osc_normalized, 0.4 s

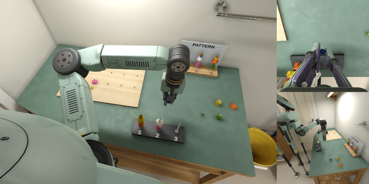R 583 -179 121, 2 0 -100, 0 -100 0, 12. Base. Camera 178 -151 738, 56 15 -82, 22 -97 -2

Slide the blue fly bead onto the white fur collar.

[-0.475, 0.106, 0.238, 0.000, 0.000, 0.000, 1.00, 0.000, 0.000, 0.000]
